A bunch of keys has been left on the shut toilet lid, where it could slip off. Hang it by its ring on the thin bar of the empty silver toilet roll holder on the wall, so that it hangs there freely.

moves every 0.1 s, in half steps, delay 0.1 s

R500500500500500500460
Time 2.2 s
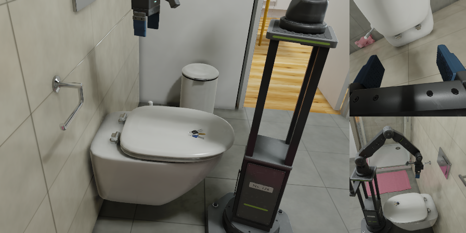C530 R486572503500600500468500405094

R502506501498504499460
R508516502494508499460
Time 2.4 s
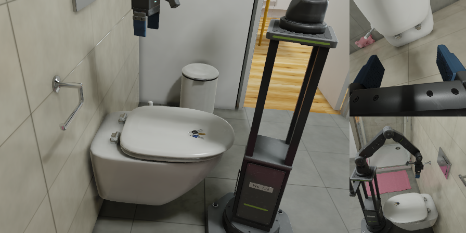C530 R486572503500600500467500405094

R516532504488516498500
R524548506482526495460
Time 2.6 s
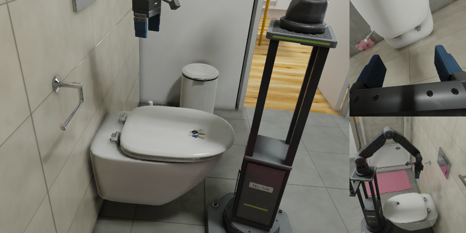C530 R486573503500600498465498406087

R530562507477536492460
R536572508473542492460
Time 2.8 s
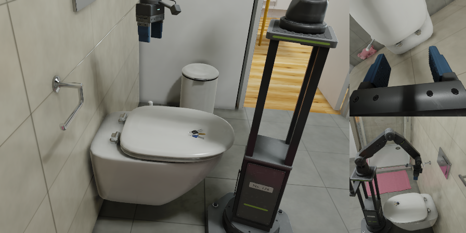C530 R490580504502599489453492412064

R541580508471546491460
R543582509471548491466
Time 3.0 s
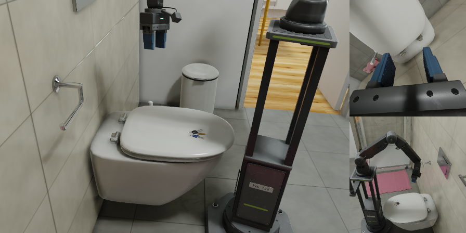C530 R492586504502598481443486419051

R542580507471550491500
R542580507471550491500
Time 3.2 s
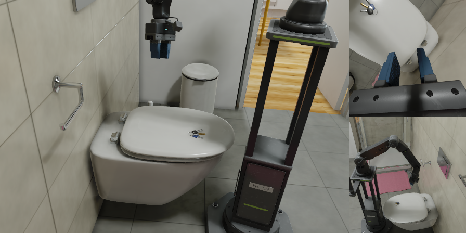C530 R498597505501595468426479436028

R543580505471548491500
R543578505473548492500
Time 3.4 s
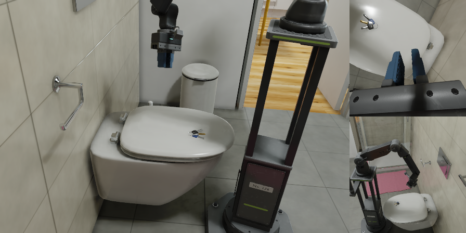C530 R503606506497591458415476454017

R544576503474550493500
R544576503474552493500
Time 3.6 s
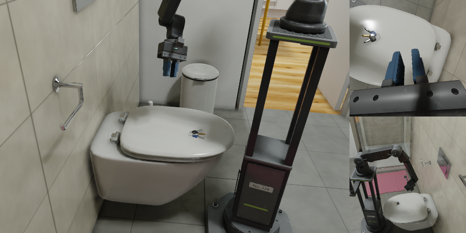C530 R507614506491586450407475472017

R544576503474552493500
R545576501474550493500
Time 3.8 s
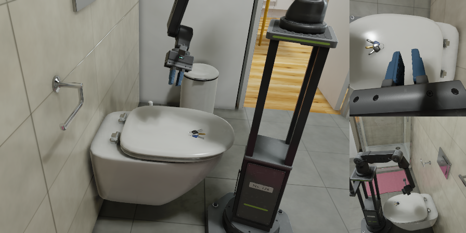C530 R512622507483581444403476493017

R546574500474550493500
R547572498476552494500
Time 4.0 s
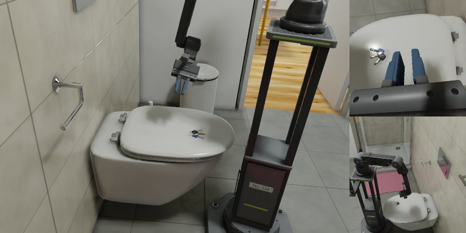C530 R517631507475576441403478514017

R547572498478552495500
R548572496478552495500
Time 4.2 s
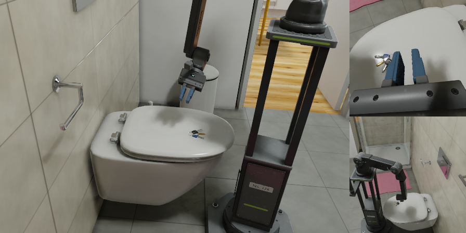C530 R522638506465572440408483534017

R550572495480552496500
R549568494481554497500
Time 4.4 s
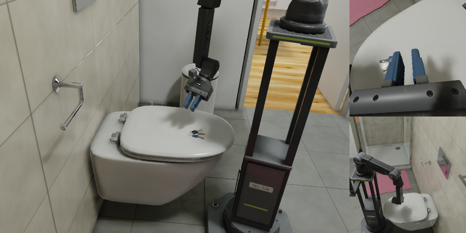C530 R526644506457568441413487548017

R545562493483550498500
R538552493486542497500
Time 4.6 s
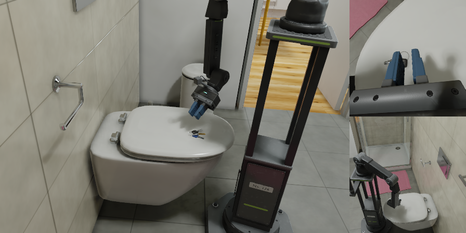C530 R532653505444564448428493569017

R531538494490532497500
R521526495492522498500
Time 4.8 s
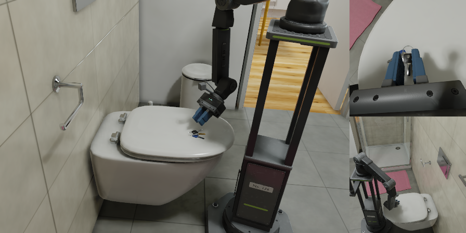C530 R536659504438562453438498579017

R511514497496512498500
hold
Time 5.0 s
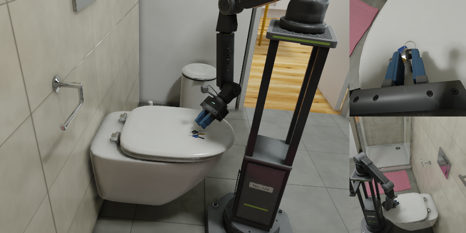C530 R538661504435561456444500583017

R502500501500500500500
hold
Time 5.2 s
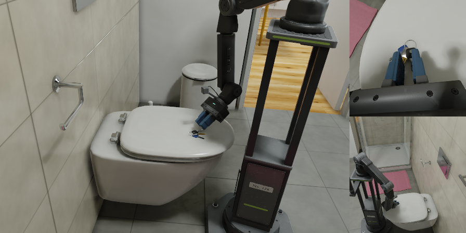C530 R538661504434562457445500583017

R500500500
R500502500
R499506502
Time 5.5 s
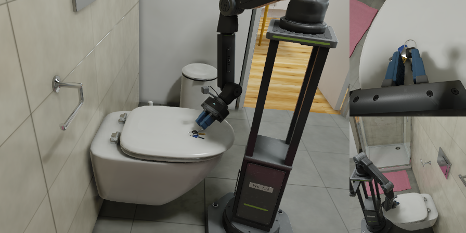C530 R538661504434562456445500583017

R498510504
R497510505
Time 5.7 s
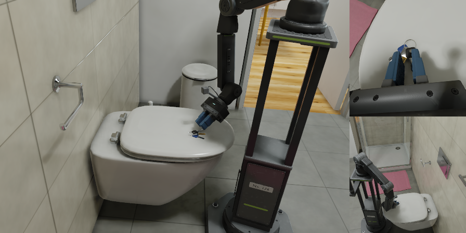C530 R538661504434562456444500583017

R498510504
R501510503
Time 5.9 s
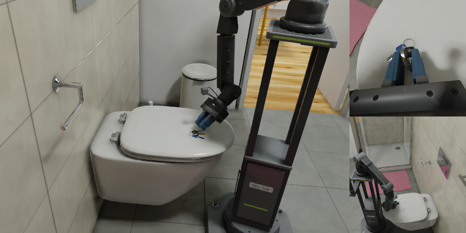C530 R538663505434561456444500583017

R501510503
R499510502
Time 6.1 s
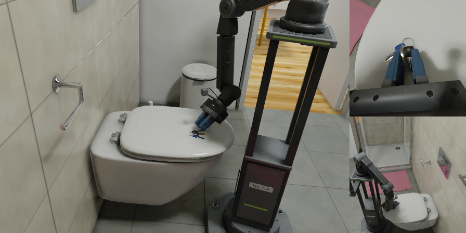C530 R538664505434561456444500583017

R500508500
R500508500
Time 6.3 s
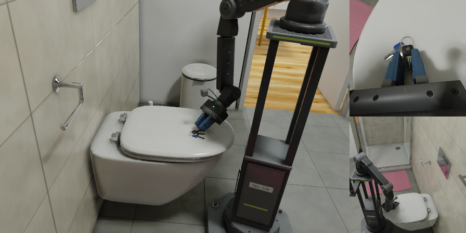C530 R538665505434561456444500583017

R500508500
R500506500
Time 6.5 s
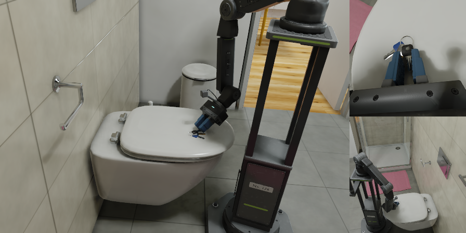C530 R538666505434562456444500583017

R500500500
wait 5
R500500500500500500483
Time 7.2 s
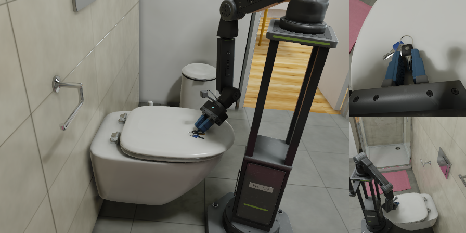C530 R538666505434562456444500583017

hold
hold
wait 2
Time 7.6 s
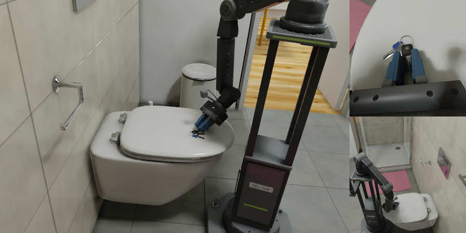C530 R538666505434562456444500583016

hold
hold
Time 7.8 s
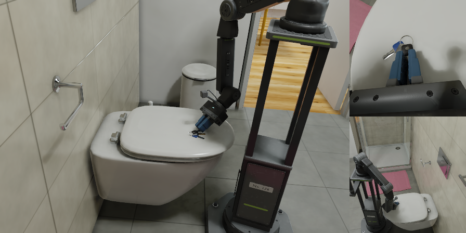C530 R538666505434562456444500583007

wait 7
R500498500
R500486500
R496472498
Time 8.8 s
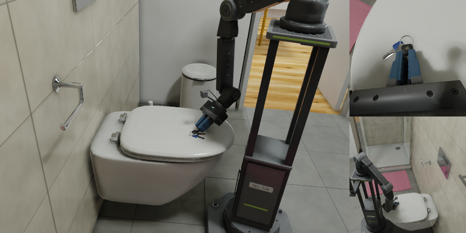C530 R538666505434562456444500583007

R478462490499498497500
R456458481500494496500
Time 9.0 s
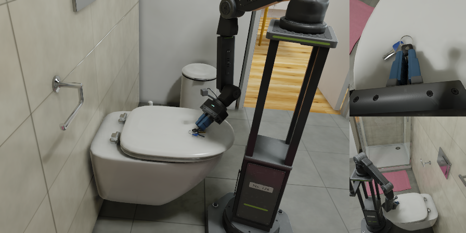C530 R537663505434562456444500583007

R432458466502492492500
R417462453504490488500
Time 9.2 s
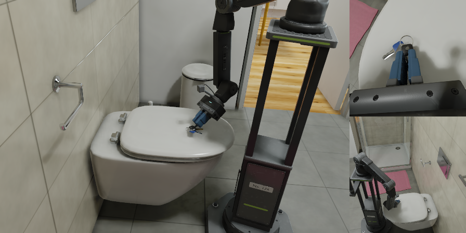C530 R533659503437563455443501582007

R406466442507490488500
R405470435509490487500
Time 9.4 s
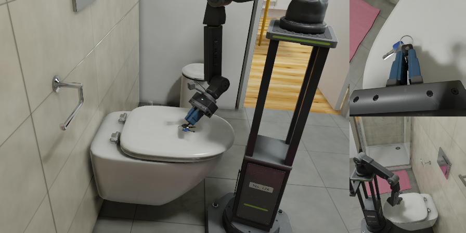C530 R524655498441566454440502580007

R407470432511492488500
R411468429512494491500
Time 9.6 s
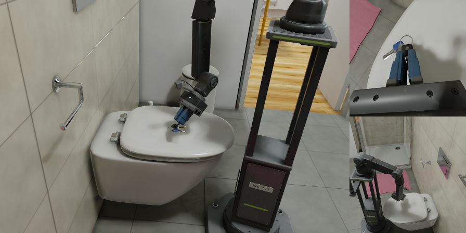C530 R516652493445570454438502578007

R416464425513494493500
R420462420513496493500
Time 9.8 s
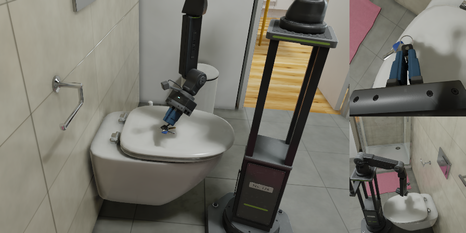C530 R504648484450575457436501577007

R424460418515498494500
R428458415516498495500
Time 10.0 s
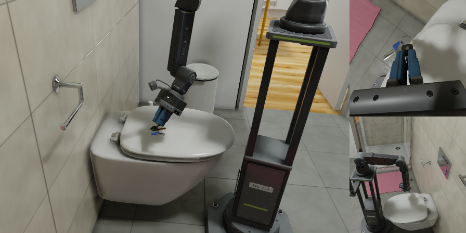C530 R495644475453578460434499575007

R431456413515500497500
R435452410516500500500
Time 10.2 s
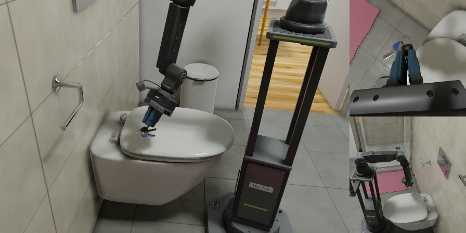C530 R489641469454581463434497575007

R440450409517502502500
R446448407517504502500
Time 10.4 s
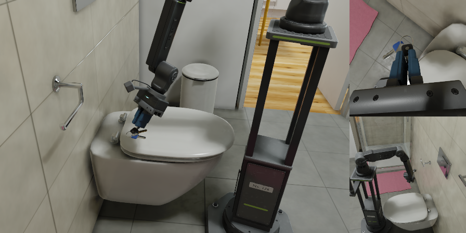C530 R481635457455584469434492575007

R453448406518504505500
R456444405519504508500
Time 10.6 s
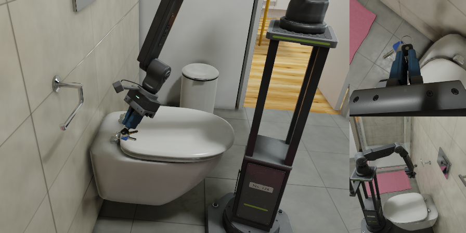C530 R475629447454585475435487575007

R461442404518506510500
R466438402518506512500
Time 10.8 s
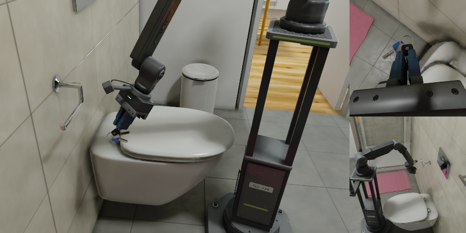C530 R470623437452586482437480575007

R472438405519508515500
R477440412516508516500
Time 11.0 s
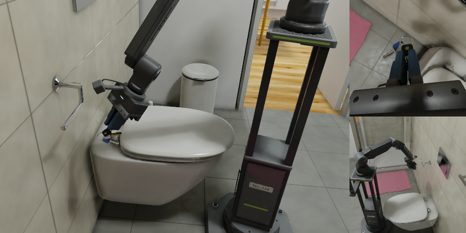C530 R466617426448585489439472574007

R477446424515506515500
R476452435513506514500
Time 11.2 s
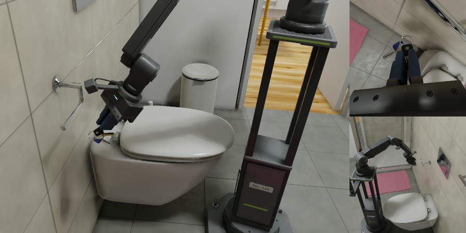C530 R464610417443582496444464574007

R475460445511506513500
R472466455508504511500
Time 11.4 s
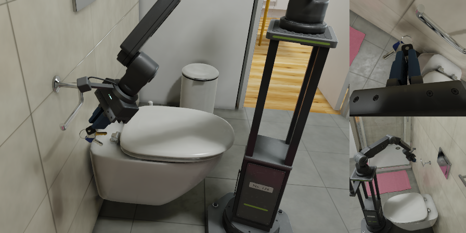C530 R461605409439579502447457574007

R473474465506502510500
R478482477505502507500
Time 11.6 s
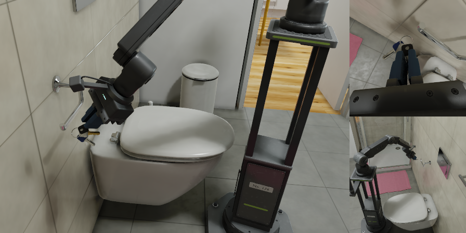C530 R458601404436576505450453573007

R489490487
hold
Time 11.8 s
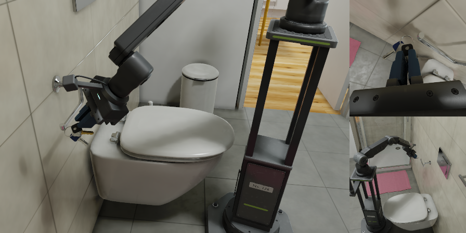C530 R456599402433574508452450572007

hold
R499500502
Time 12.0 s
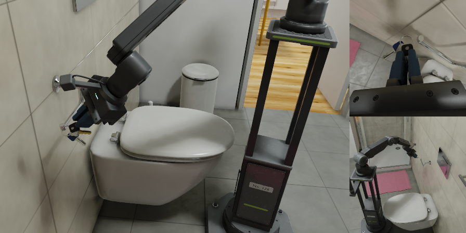C530 R455599401433574508453450572007

R495498504
R493496508
R493496508
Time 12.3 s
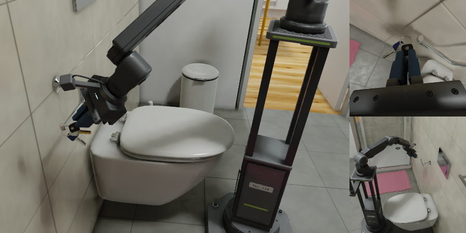C530 R455599401433574508453450572007

R493498508
R493498508498498499500
